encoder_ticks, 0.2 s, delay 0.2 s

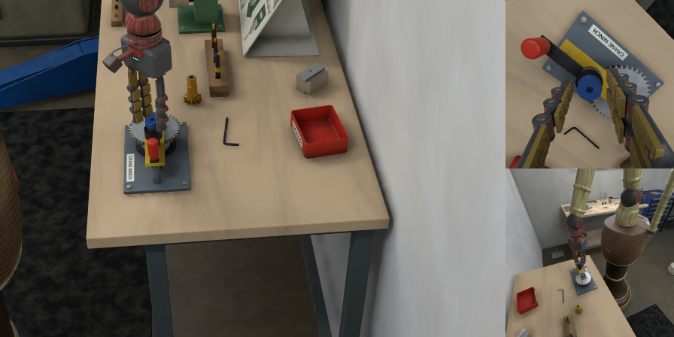R joints 1 16 33 108 0 22 -22, 488 -10 144, 0 0 -100, -36 93 0, 42. Torso joints 409. Camera 69 -1293 1181, 34 67 -66, 90 -44 1
2064,2230,2424,3282,2049,2304,1793,42,409

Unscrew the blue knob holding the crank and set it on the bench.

2065,2229,2427,3280,2053,2305,2383,42,409
